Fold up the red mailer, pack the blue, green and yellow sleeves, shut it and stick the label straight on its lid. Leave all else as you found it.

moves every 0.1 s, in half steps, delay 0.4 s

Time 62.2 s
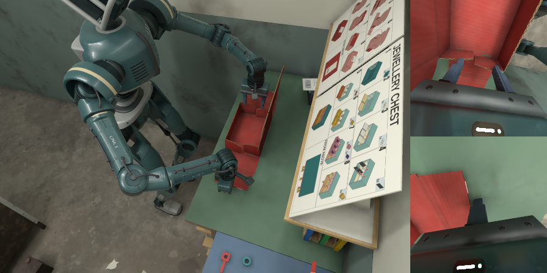C554 R497762372500600498471498404000e429690350 L530746464498600501407498536066e500699531

R509504521
R509504521
hold
R506504510503500499500
hold
hold
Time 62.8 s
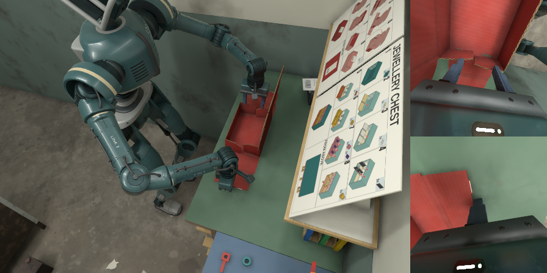C554 R498762375500600497471497404000e430690351 L530746464498600501407498536066e500699531

R504502509497498485500
R504500509494498469500 L494528506500502500500
R504500509494498462500
R504500509496500466500
R503500511501506478500
R503502511505514491500
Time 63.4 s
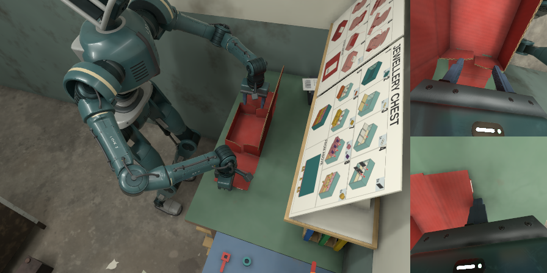C554 R498762375510599494471497404000e426690349 L530746464498600501407498536066e500699531

R503502511506516497500
R504502509508516498500
R504494509512510495500
R506482510517502494500
R507474513524496493500
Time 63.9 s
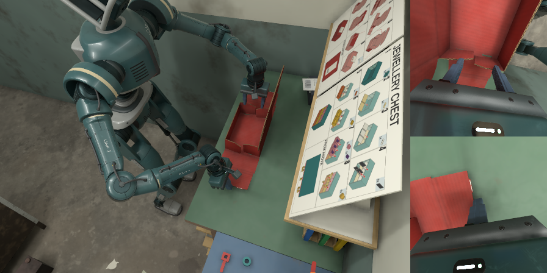C554 R498762375526596490462501407000e419692346 L530746464498600501407498536066e500699531

R507472516530494496512
R506476515537488500500
R506476515539484499528
R507468520534488496500
R511458529526496494526
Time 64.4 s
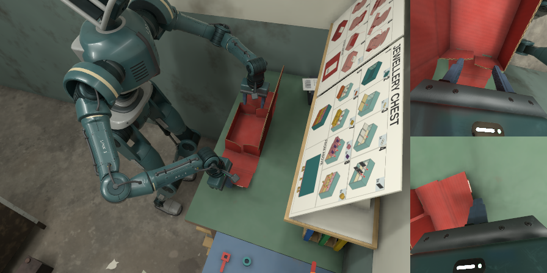C554 R498757376530595506460518410000e415690344 L530746464498600501407498536066e500699531

R513448537515500494500e503486495
R518442546505500498522
R524448559500500500500
R529460571497500501520
R529476576
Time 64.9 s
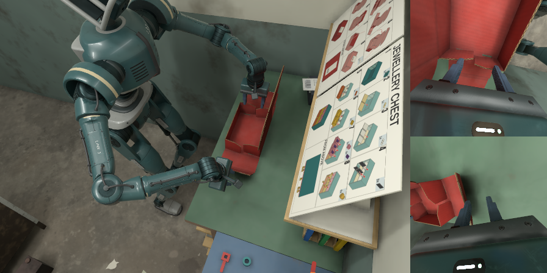C554 R500747381531589532468542415041e412687342 L530746464498600501407498536066e500699531

R528490573499498502517
R525504562502498501500
R521516553503500499509
R519530547
R519536545500500500485
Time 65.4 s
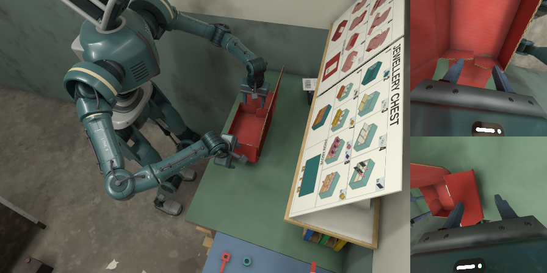C554 R507737399531590531468541415079e424687346 L530746464498600501407498536066e500699531

R521534548494498503500e541512532
R522530551484500507479e555504540
R518530542475500509500
R512536527468500512488
R506536510467500514500
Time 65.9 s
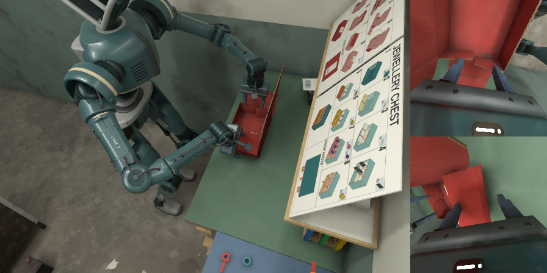C554 R512744412531590531468541414073e433692354 L530746464498600501407498536066e500699531

R503536504471500511486 L495528504
R499534497476500510500
R498530495482498508482
R498522492487500507500
R498514492495500504480
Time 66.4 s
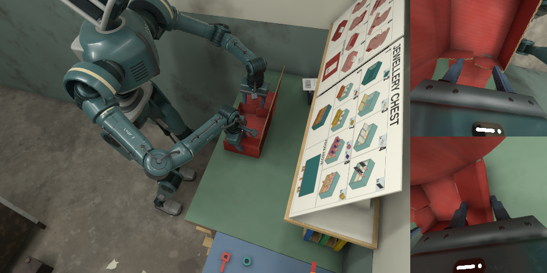C554 R514751417521598504465512407045e447692365 L530745464499600501407499536067e500699531

R498506492
R495504488500498500490
R497502489497498501490
R498500495496498503491
R498494495498498503491
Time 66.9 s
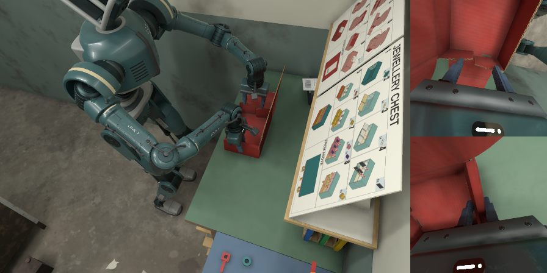C554 R513755415517598495464501407022e449692368 L530745464498600501407498536067e500699531

R500490500499498502494
R501492498500500500494
R501496498502498501494
hold
R501496498503498499500
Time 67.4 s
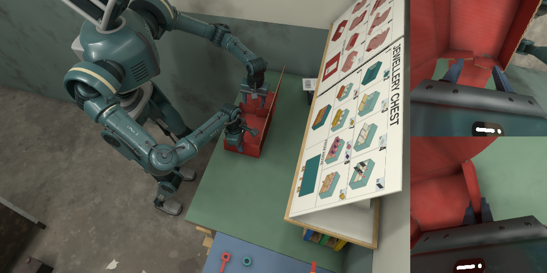C554 R513754414516598493464500407012e449691367 L530746464498600501407498537066e500699531

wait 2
R501510498
R502522497
R501528498
R501536498
R501538498
hold
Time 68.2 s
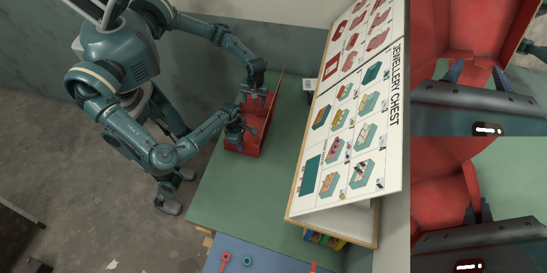C554 R513754414517598494464500407012e449692367 L530746464498600501407498537066e500699531

hold
hold
hold
R501542498
R501546498e498508503
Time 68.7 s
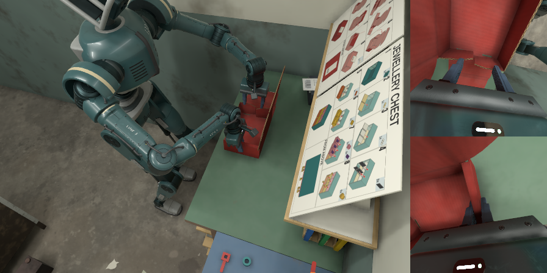C554 R513754414517598493464500407012e449692368 L530745464499600501407499536066e499699531

hold
hold
hold
hold
hold
R501548498
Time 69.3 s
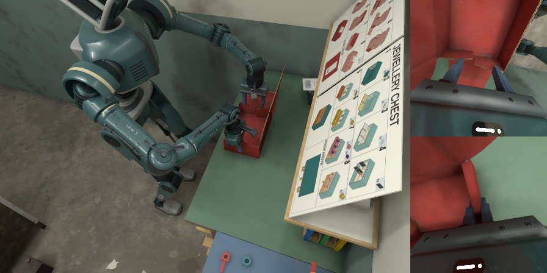C554 R513755414518598493464500407012e449691367 L530745464499600501407499536066e499699531

R501552498
hold
hold
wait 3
R500524500
R498506499 L498524503500498500460
